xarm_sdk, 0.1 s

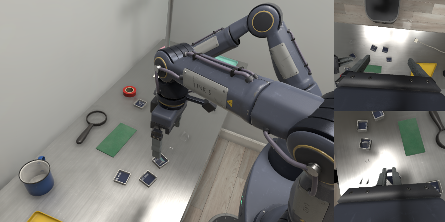R 552 -126 75, 8 49 -87, 98 -17 0, 14. L 426 130 278, 0 0 -100, 0 100 0, 110. Camera 275 555 780, 26 -69 -68, -91 -42 8
right.set_servo_cartesian([551.5, -125.5, 74.9, -179.7, -30.1, 79.8])
right.set_gripper_position(112)
left.set_servo_cartesian([426.1, 129.9, 278.1, 180.0, -0.1, -180.0])
left.set_gripper_position(850)

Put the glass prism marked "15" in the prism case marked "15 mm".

right.set_servo_cartesian([557.3, -148.1, 53.6, -179.6, -30.1, 78.0])
right.set_gripper_position(93)
left.set_servo_cartesian([426.2, 130.1, 278.1, 180.0, -0.1, -180.0])
